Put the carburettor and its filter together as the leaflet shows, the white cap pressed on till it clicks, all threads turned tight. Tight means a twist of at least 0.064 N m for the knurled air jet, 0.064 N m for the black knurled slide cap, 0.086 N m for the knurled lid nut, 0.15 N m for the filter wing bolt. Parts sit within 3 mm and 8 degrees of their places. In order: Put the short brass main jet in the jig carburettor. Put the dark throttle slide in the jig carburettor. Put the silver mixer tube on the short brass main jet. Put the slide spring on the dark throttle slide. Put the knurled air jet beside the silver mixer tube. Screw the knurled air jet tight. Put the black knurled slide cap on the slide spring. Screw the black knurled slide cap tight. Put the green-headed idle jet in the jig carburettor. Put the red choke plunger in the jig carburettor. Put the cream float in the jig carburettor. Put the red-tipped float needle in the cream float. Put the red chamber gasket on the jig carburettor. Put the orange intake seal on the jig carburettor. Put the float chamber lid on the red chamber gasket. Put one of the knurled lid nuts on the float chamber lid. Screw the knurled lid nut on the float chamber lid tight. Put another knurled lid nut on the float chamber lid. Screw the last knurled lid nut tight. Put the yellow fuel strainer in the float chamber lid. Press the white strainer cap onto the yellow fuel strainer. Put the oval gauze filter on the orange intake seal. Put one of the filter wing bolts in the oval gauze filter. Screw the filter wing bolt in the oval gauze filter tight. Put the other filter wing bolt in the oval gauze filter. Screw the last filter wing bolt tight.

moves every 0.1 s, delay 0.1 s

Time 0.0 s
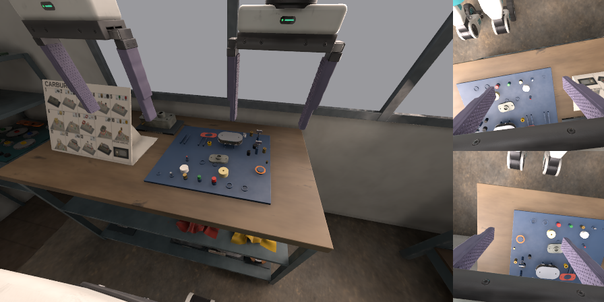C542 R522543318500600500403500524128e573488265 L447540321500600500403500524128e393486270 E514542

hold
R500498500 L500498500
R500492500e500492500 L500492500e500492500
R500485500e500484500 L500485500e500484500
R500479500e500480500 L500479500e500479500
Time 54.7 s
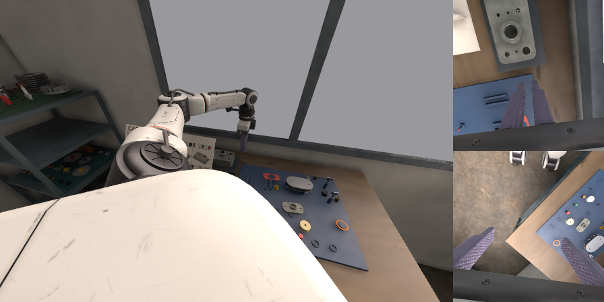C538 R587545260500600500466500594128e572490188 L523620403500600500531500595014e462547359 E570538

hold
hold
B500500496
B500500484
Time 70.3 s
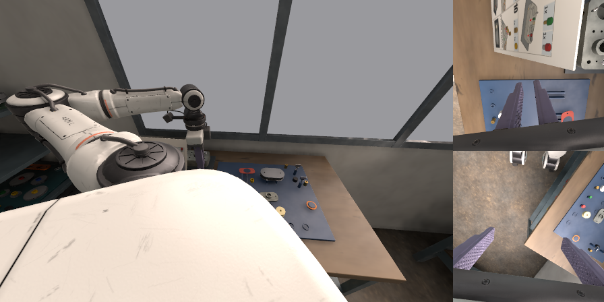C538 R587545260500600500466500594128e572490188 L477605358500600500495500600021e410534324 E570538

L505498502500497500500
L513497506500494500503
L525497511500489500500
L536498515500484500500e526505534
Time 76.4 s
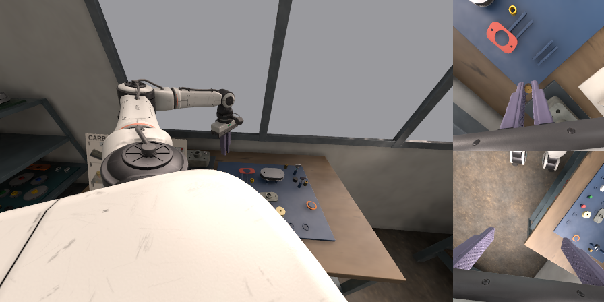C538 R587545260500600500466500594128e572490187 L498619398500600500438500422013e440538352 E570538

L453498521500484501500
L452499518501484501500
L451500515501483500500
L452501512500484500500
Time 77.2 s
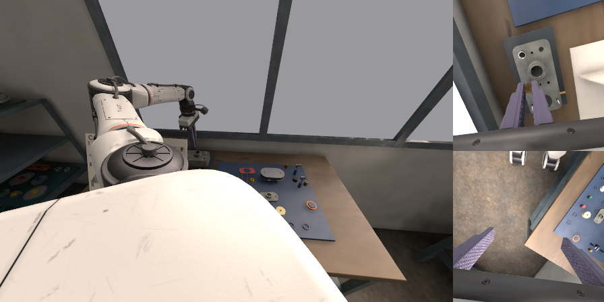C538 R587545260500600500466500594128e572490188 L457619413500600500481500402013e429535345 E570538

L497507501e501500500
hold
hold
hold
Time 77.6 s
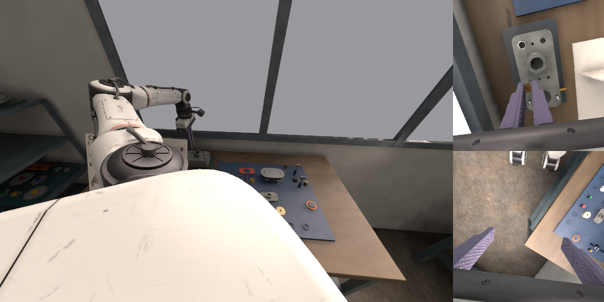C538 R587545260500600500466500594128e572490188 L454622413500600500485500401013e429535345 E570538

hold
L500504498500498500500
L499509497500496500500
L499511498500496500500
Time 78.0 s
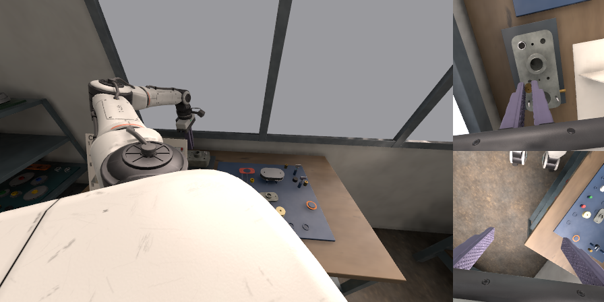C538 R587545260500600500466500594128e572490188 L454624413500600500487500401013e429535345 E570538

L500511498500497500500
L501507499
hold
hold
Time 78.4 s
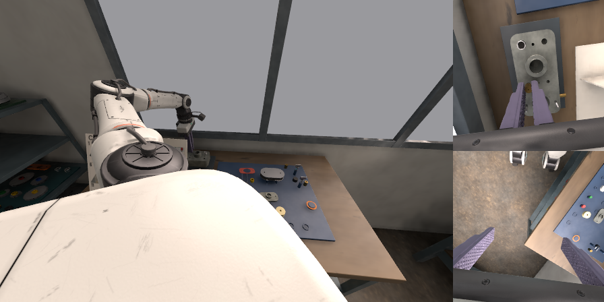C538 R587545260500600500466500594128e572490188 L454627412500600500490500400013e429536345 E570538

hold
L500502500
L499504500
L500504500
L500504500
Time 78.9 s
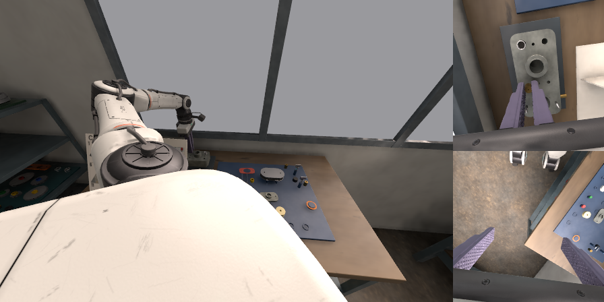C538 R587545260500600500466500594128e572490188 L454628412500600500490500400013e430536345 E570538

L500504500
L500503500
hold
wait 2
L500501500500521501500
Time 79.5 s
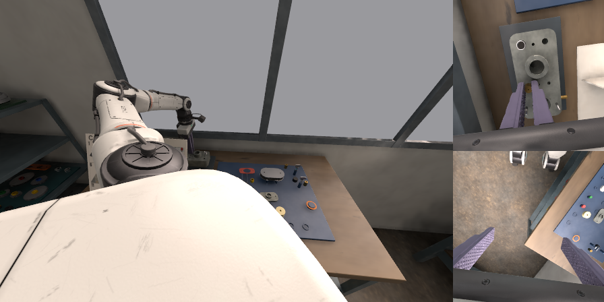C538 R587545260500600500466500594128e572490188 L454630412500600500490500400013e430536346 E570538

L500501500500543501500
L500501500500551500500
L500501500500551500500e498505499
L500501500500551500500
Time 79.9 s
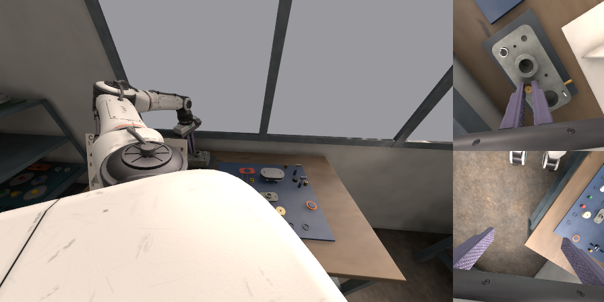C538 R587545260500600500466500594128e572490188 L454630412500600500442500418013e430537346 E570538

L500501500500551500500
L500501500500551500500
L500501500500551500500
L500501500500551500500
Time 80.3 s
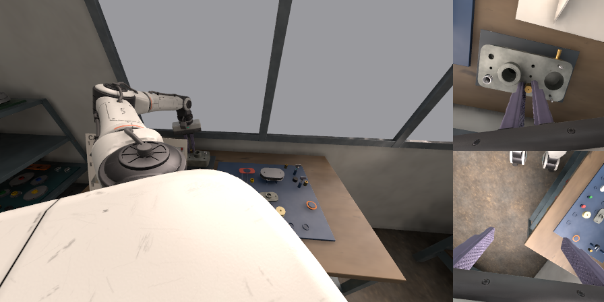C538 R587545260500600500466500594128e572490188 L454630412500600500401500483013e429538346 E570538

L500501500500551500500
L500501500500551500500e498505499
L500501500500551500500
L500500500500551500500
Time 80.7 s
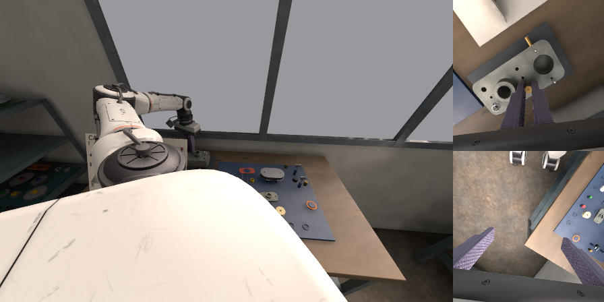C538 R587545260500600500466500594128e572490188 L454630412500600500418500558013e429539345 E570538

L500500500500551500500
L500500500500550500500
L500500500500550500500
L500500500500551500500
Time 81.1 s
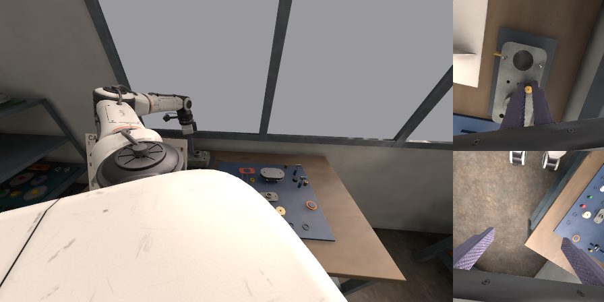C538 R587545260500600500466500594128e572490188 L454630412500600500483500598013e429540345 E570538

L500500500500551500500e498503499
L500500500500551500500
L500500500500551500500
L500500500500551500500
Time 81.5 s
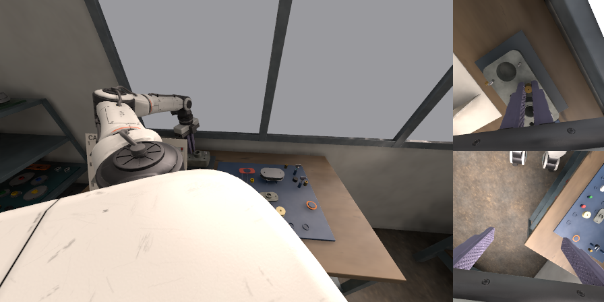C538 R587545260500600500466500594128e572490188 L454630412500600500557500582013e429540345 E570538

L500500500500547500510
L500500500500529500507
L500500500500510500500
hold
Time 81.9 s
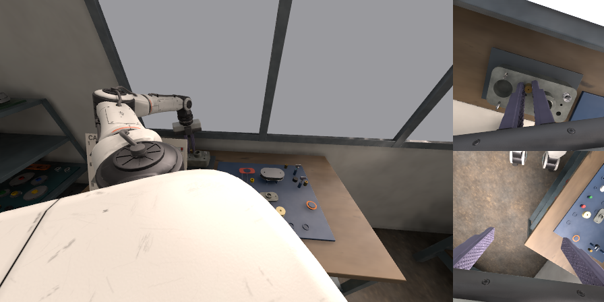C538 R587545260500600500466500594128e572490188 L454630412500600500595500531023e429541345 E570538

L500499500
L500495500
L499491500
L499490500
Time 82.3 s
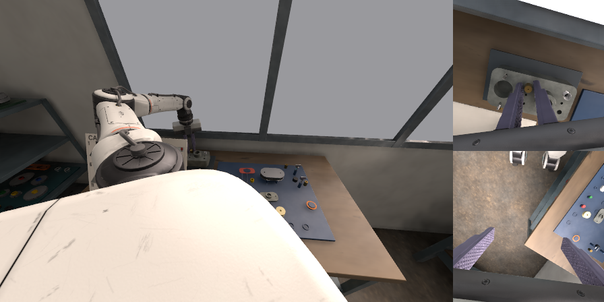C538 R587545260500600500466500594128e572490188 L454629412500600500595500530020e429540345 E570538

L500491500500496500500
L501494500500477500500e497502498
L500498500500457500500
L500500500500449500500
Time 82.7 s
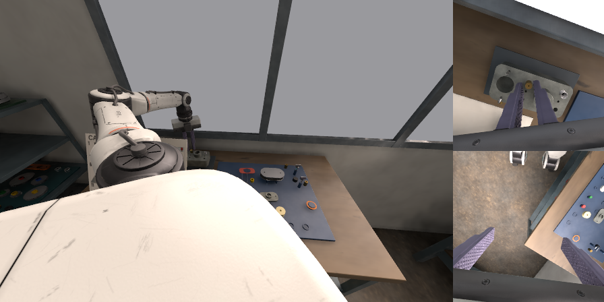C538 R587545260500600500466500594128e572490188 L454625412500600500590500545020e427540344 E570538

L500501500500447500500
L501500500500447500500
L500500501500447500500
L500500501500446500500e500501500
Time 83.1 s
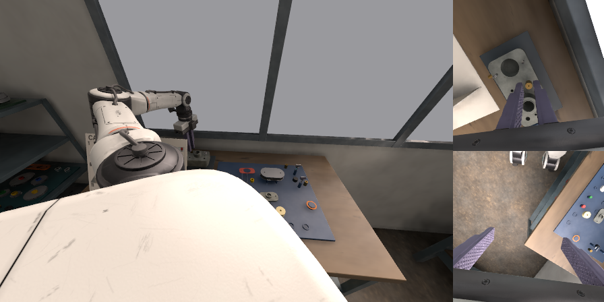C538 R587545260500600500466500594128e572490188 L454625412500600500530500595020e428539344 E570538

L500500500500446500500
L500500499500447500500
L500500500500447500500
L500500500500447500500
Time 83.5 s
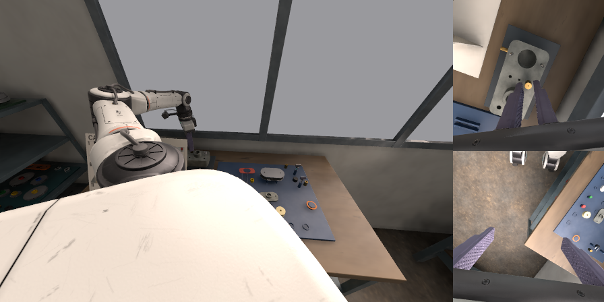C538 R587545260500600500466500594128e572490188 L454625412500600500451500587020e428539344 E570538

L500500500500447500500
L500500500500446500500e500500500
L500500500500446500500
L500500500500447500500
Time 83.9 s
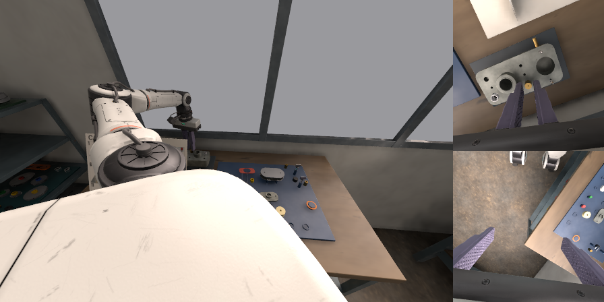C538 R587545260500600500466500594128e572490188 L454625412500600500403500523020e428538345 E570538

L500500500500447500500
L500500500500447499500
L500500500500447499500e499500499
L500500500500446500500
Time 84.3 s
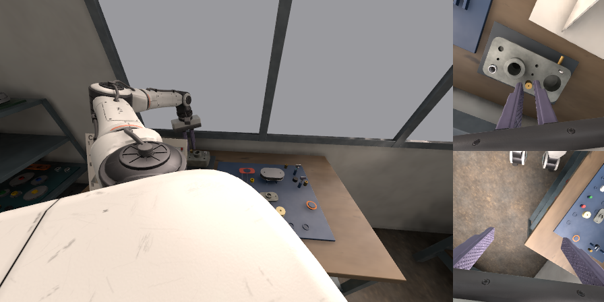C538 R587545260500600500466500594128e572490188 L454625412500600500417500445020e429537345 E570538

L500500500500446500500
L500500500500447500500
L500501500500451500500
L500505500500469500500
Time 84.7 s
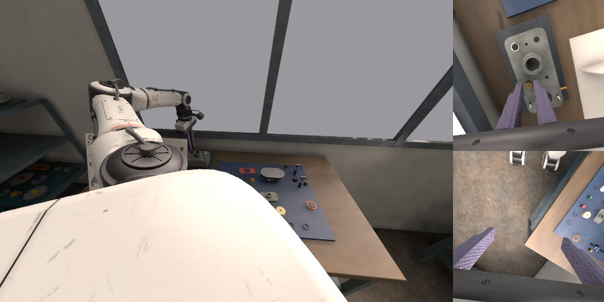C538 R587545260500600500466500594128e572490188 L454625412500600500484500401020e429536345 E570538

L500509500
L500510500
L500508500
L500504500
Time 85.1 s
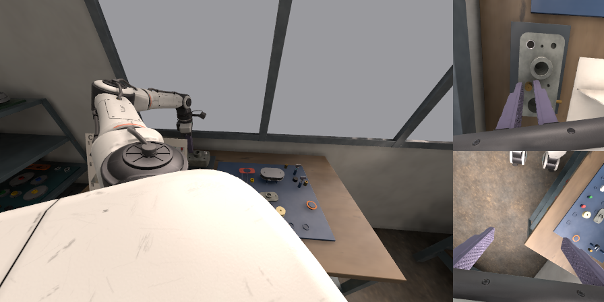C538 R587545260500600500466500594128e572490188 L454628412500600500512500401020e430536346 E570538

hold
hold
L500500500500500500480
hold
hold
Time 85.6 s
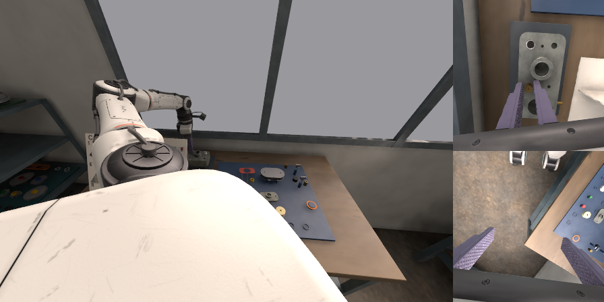C538 R587545260500600500466500594128e572490188 L454629412500600500511500401020e430536346 E570538

hold
hold
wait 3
L500500500500523500500e498504499
L500500500500546500500
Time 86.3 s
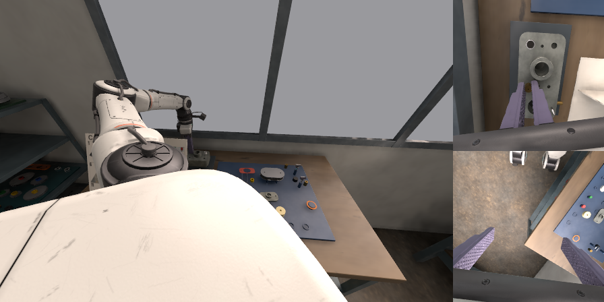C538 R587545260500600500466500594128e572490188 L454629412500600500506500400013e430536346 E570538

L500500500500552500500
L500500500500553500500
L500500500500553500500
L500500500500553500500
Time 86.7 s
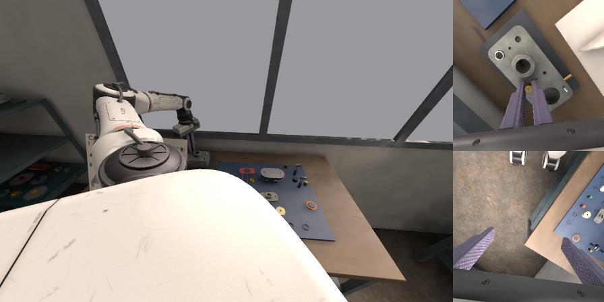C538 R587545260500600500466500594128e572490188 L454629412500600500432500426013e429538346 E570538

L500500500500554500500e498503498
L500500500500554500500
L500500500500553500500
L500500500500553500500
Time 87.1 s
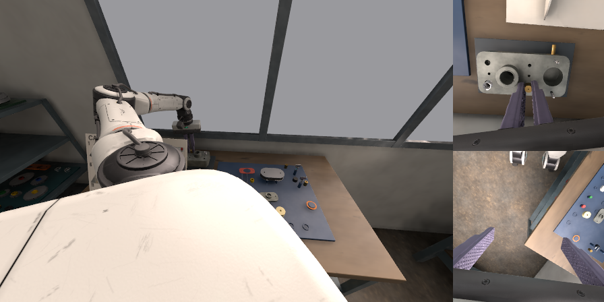C538 R587545260500600500466500594128e572490188 L454629412500600500400500499012e429539345 E570538

L500500500500553500500
L500500500500553500500e498503498
L500500500500554500500
L499500500500554500500
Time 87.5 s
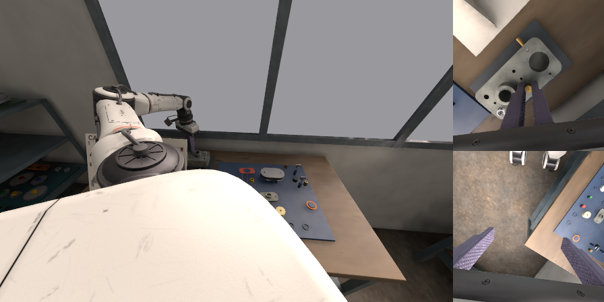C538 R587545260500600500466500594128e572490188 L454629412500600500431500573012e429539345 E570538

L499500500500553500500
L499500500500553500500
L499500500500553500500e497503499
L499500500500553500500
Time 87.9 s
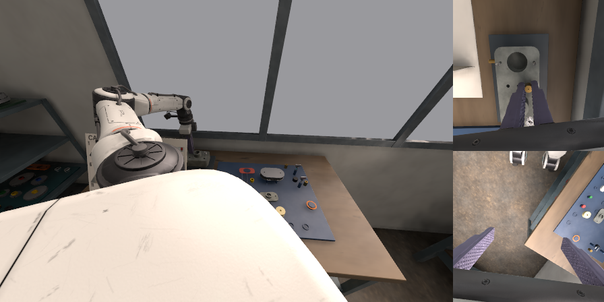C538 R587545260500600500466500594128e571490188 L454629412500600500507500600012e429540345 E570538

L499500500500553500500
L499500500500554500500
L499500501500554500500
L500500501500549500510e500504498
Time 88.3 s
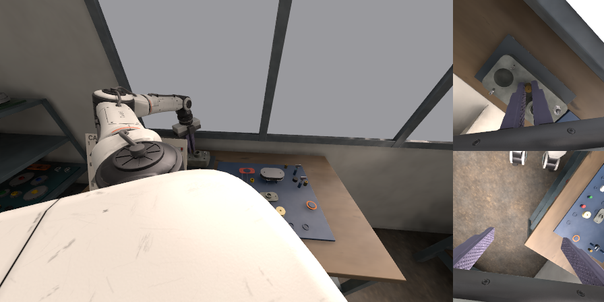C538 R587545260500600500466500594128e572490188 L454629412500600500578500563012e428541345 E570538

L500500501501530500508
L500500501501511500500
L500500501500502500500
hold
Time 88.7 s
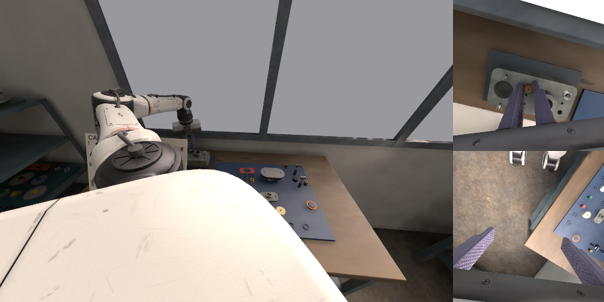C538 R587545260500600500466500594128e572490188 L454629412500600500596500530023e428542345 E570538

hold
L500499500
L500496500
L500492500
L500490499
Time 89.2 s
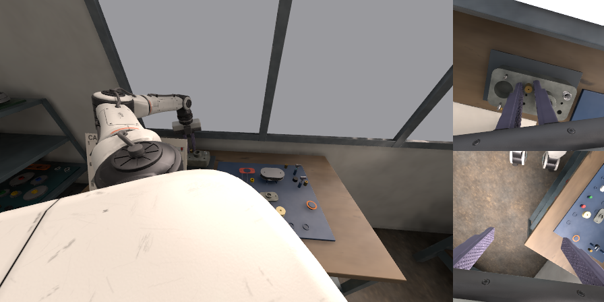C538 R587545260500600500466500594128e572490188 L454628413500600500595500530020e428541345 E570538

L500491499500496500500
L500494500500477500500
L500498500500457500500
L500500500500448500500
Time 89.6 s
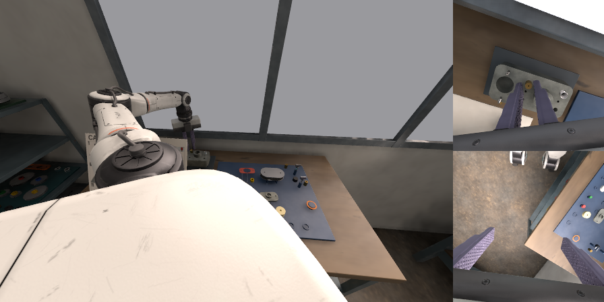C538 R587545260500600500466500594128e572490188 L454625412500600500590500544020e427540344 E570538

L500500500500447500500
L501500501500447500500e501501502
L500500501500447500500
L500500500500446500500
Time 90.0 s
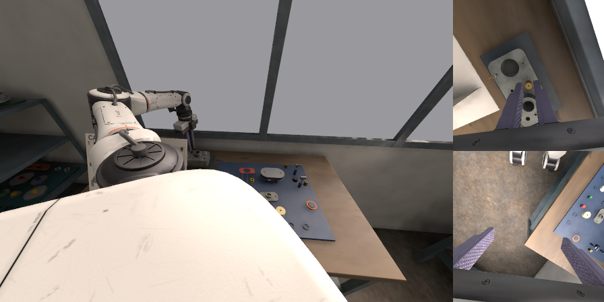C538 R587545260500600500466500594128e572490188 L454625412500600500530500595020e427540344 E570538

L500500499500446500500
L501500500500447500500
L500500500500447500500e500502501
L500500500500447500500
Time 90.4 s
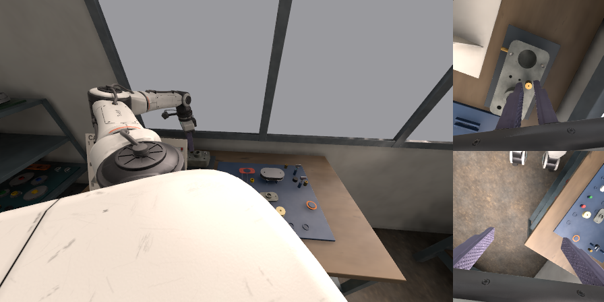C538 R587545260500600500466500594128e572490188 L454625412500600500450500587020e428539344 E570538

L500500500500447500500
L500500500500447500500
L500500500500446500500
L500500500500446500500
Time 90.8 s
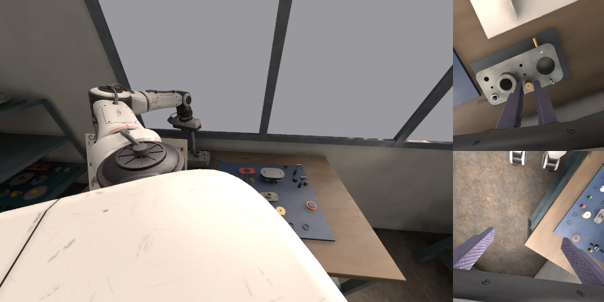C538 R587545260500600500466500594128e572490188 L454625412500600500403500523020e428539344 E570538

L500500500500447499500
L500500500500447499500e498501498
L500500500500447500500
L500500500500447500500
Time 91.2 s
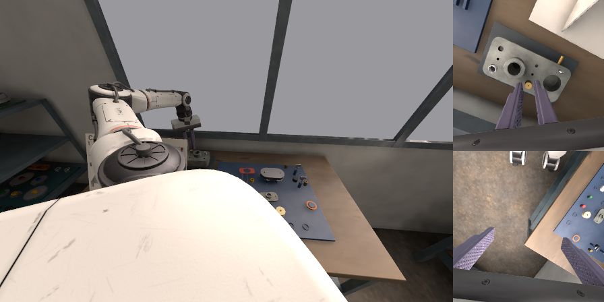C538 R587545260500600500466500594128e572490188 L454625412500600500417500444020e428538344 E570538

L500500500500446500500
L500500500500446500500
L500501500500451500500
L500505500500470500500
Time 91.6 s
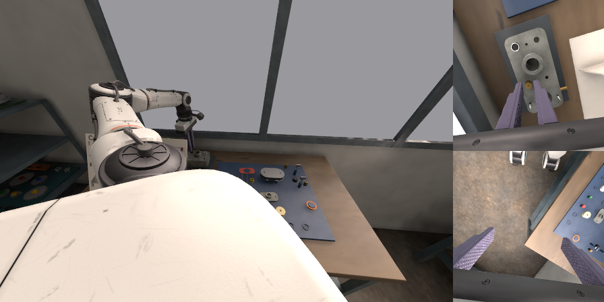C538 R587545260500600500466500594128e572490188 L454625412500600500485500401020e429537345 E570538

L500509500500490500500
L500510500
L500508500500500500500
L500505500
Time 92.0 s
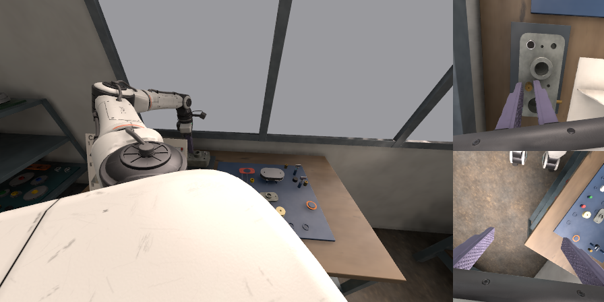C538 R587545260500600500466500594128e572490188 L454628412500600500511500401020e430537345 E570538

hold
hold
L500500500500500500480
hold
hold
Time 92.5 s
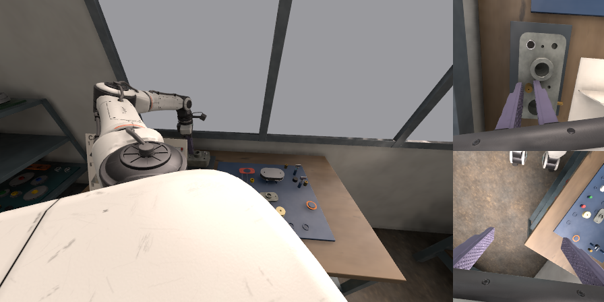C538 R587545260500600500466500594128e572490188 L454630412500600500512500401020e430537346 E570538

hold
hold
hold
L500500500500523500500e498505499
L500500500500546500500
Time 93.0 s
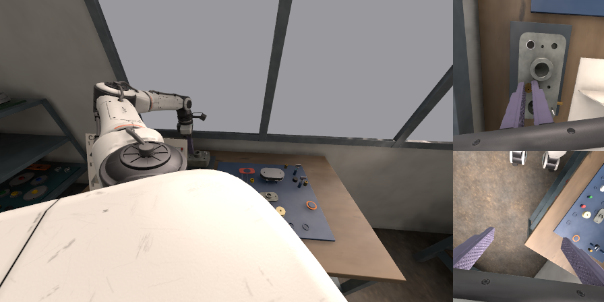C538 R587545260500600500466500594128e572490188 L454630412500600500512500401013e430537346 E570538

L500500500500553500500
L500500500500553500500
L500500500500553500500
L500500500500553500500
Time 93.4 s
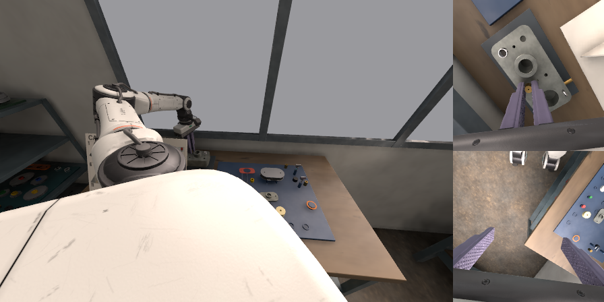C538 R587545260500600500466500594128e572490188 L454629412500600500440500420013e429538345 E570538

L500500500500553500500
L500500500500554500500
L500500500500554500500e498504499
L500500500500553500500
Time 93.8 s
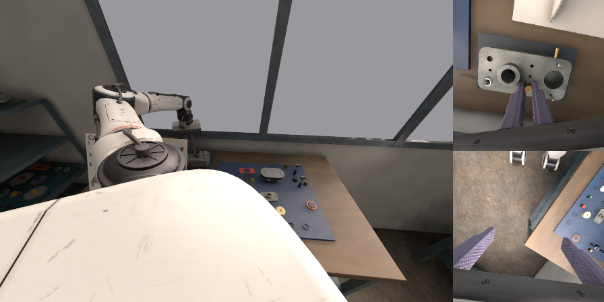C538 R587545260500600500466500594128e572490188 L454629412500600500401500489013e429539345 E570538

L500500500500553500500
L500500500500553500500
L500500500500553500500
L500500500500554500500
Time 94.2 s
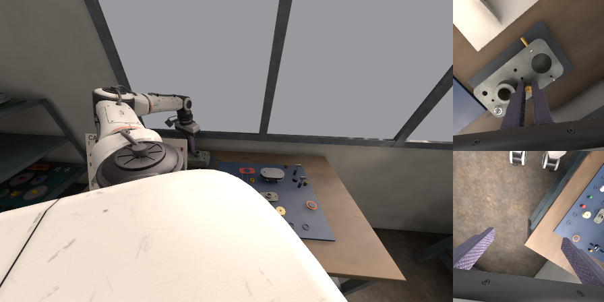C538 R587545260500600500466500594128e572490188 L454630412500600500424500565013e429540345 E570538

L500500500500554500500e498504499
L500500500500553500500
L500500500500553500500
L500500500500553500500
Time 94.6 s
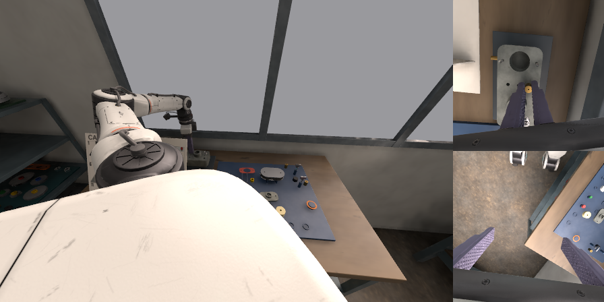C538 R587544260500600500466500594128e571490188 L454629412500600500496500600013e428540345 E570538

L500500500500553500500
L500500500500554500500
Re501500500 L500500500500554500500e499504499
L500500500500550500510
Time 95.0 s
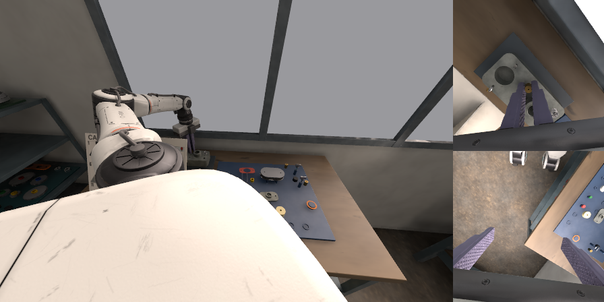C538 R587544260500600500466500594128e571490188 L454629412500600500571500571013e428541345 E570538

L500500500500530500508
L500500500500510500500
hold
L500499500
